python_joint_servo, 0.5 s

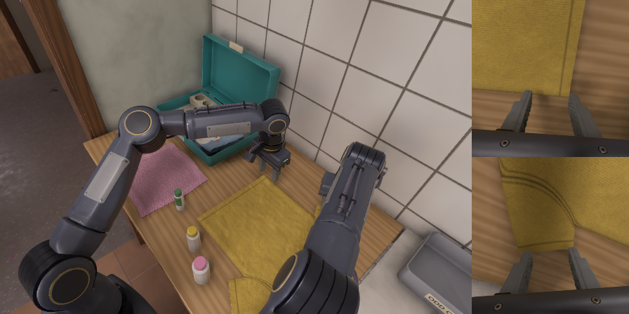R joints -19 64 -4 35 -14 76 -11, 683 -38 58, 17 10 -98, -49 87 0, 45. L joints 13 58 55 58 -64 88 31, 628 163 56, 9 0 -100, 0 100 0, 45. Torso joints 405. Base. Camera 182 -180 670, 47 53 -71, 77 -64 3
right.servo_j([-0.332, 1.109, -0.066, 0.613, -0.236, 1.329, -0.187])
right.gripper.move(0.045)
left.servo_j([0.231, 1.006, 0.952, 1.008, -1.116, 1.541, 0.545])
left.gripper.move(0.045)
torso.move(0.405)
base.move(0.000, 0.000, 0.000)

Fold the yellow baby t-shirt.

right.servo_j([-0.322, 1.125, -0.065, 0.611, -0.238, 1.306, -0.198])
left.servo_j([0.225, 1.028, 0.939, 0.997, -1.124, 1.522, 0.543])
